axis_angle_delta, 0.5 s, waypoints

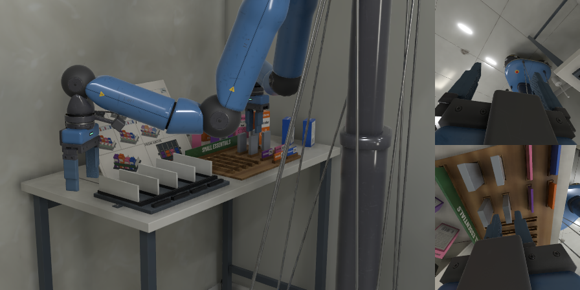R 286 -596 100, 0 0 -100, -91 41 0, 27. L 495 328 175, 0 0 -100, 0 -100 0, 94. Base. Camera -177 1686 640, 24 -94 -25, -97 -25 0

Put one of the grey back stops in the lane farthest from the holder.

right position: 0.1 0.1 -3.4; rotation: -0.56 0.13 0.82 0.9; gripper: 0.6
left position: 0.0 0.0 0.0
base: 0.0 0.0 0.0
